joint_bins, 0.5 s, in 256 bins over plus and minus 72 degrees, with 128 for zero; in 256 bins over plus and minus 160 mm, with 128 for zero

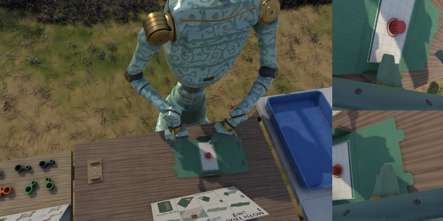R joints -8 23 -22 110 19 -68 -118, 394 -219 849, 59 5 -80, -16 -97 -17, 0. L joints 31 18 -66 85 58 -54 -119, 396 -38 838, 20 -57 -79, -16 -82 55, 0. Torso joints 450. Base. Camera 723 -454 1972, -44 19 -88, 30 95 5

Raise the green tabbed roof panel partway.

111 127 128 125 90 142 136 0 121 125 127 125 112 135 132 0 128 128 128 128
